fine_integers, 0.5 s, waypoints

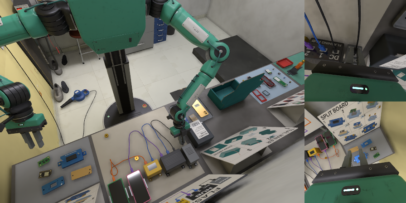R 533 -425 1205, 48 -10 -87, -22 -98 -1, 23. L 622 220 876, 50 4 -87, -10 100 -1, 10. Base. Camera 892 -94 1816, -53 22 -82, 35 94 2
53308,-42514,120524,29718,-3292,7830,2317,62168,22006,87568,-1277,26169,255,978,0,0,0

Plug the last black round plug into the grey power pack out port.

53296,-42530,120517,29710,-3288,7828,2318,63156,22143,87600,-1271,26161,258,0,-3,0,-2
